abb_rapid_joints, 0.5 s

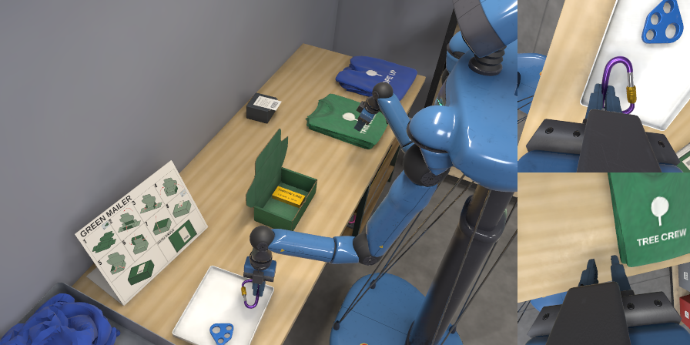R joints 29 -5 129 0 -102 -29, 403 -395 964, 32 -18 -93, -3 -98 18, 26. L joints 26 8 95 -10 -101 78, 436 436 856, -4 17 -98, 96 29 1, 9. Torso joints 727. Base. Camera 37 1213 2230, 33 -64 -70, -88 -47 1
T_ROB_R: MoveAbsJ [29.0,-5.2,128.9,0.0,-102.5,-29.1], vmax, fine, tool0;
T_ROB_R: g_MoveTo 25.7;
T_ROB_L: MoveAbsJ [26.5,8.5,94.9,-10.2,-100.9,78.4], vmax, fine, tool0;
T_ROB_L: g_MoveTo 9.0;
Set_torso [727.2];
Set_base [0.0,0.0,0.0];

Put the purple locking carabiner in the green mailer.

T_ROB_L: MoveAbsJ [17.0,6.4,107.8,-9.7,-109.2,61.3], vmax, fine, tool0;
T_ROB_L: g_MoveTo 0.0;
Set_base [0.1,0.0,0.0];
